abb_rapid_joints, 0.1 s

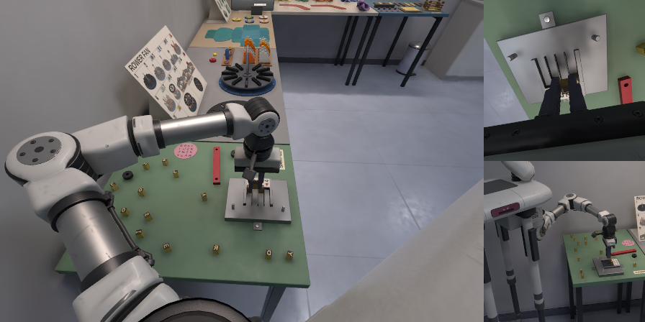R joints -20 99 88 120 81 87 112, 553 -272 80, -1 1 -100, 54 84 0, 13. Torso joints 581. Base. Camera 239 -41 574, 60 -35 -72, -51 -86 0
MoveAbsJ [-19.8,98.7,88.3,120.5,81.2,87.3,112.5], vmax, fine, tool0;
g_MoveTo 13.5;
Set_torso [581.1];
Set_base [0.0,0.0,0.0];

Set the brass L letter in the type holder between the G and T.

MoveAbsJ [-19.6,98.6,88.4,120.6,81.3,87.2,112.8], vmax, fine, tool0;
g_MoveTo 9.8;
Set_base [-0.1,-0.1,0.0];
